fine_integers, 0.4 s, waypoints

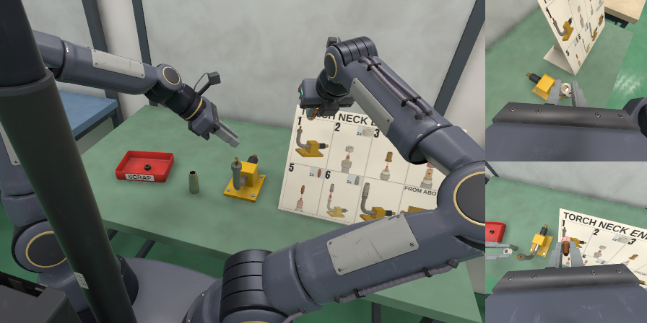R 490 -227 306, 60 23 -77, 36 -93 0, 14. L 441 -38 220, 31 -64 -70, -90 -43 0, 20. Base. Camera -227 -261 662, 78 23 -59, 29 -96 1
48958,-22720,30650,-27925,-5240,-10144,1439,44103,-3829,21997,21774,-13701,9150,2009,0,0,0

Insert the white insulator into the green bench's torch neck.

48955,-22725,30671,-27919,-5240,-10153,745,43051,-5103,19673,21401,-13942,9093,1324,6,-23,-1
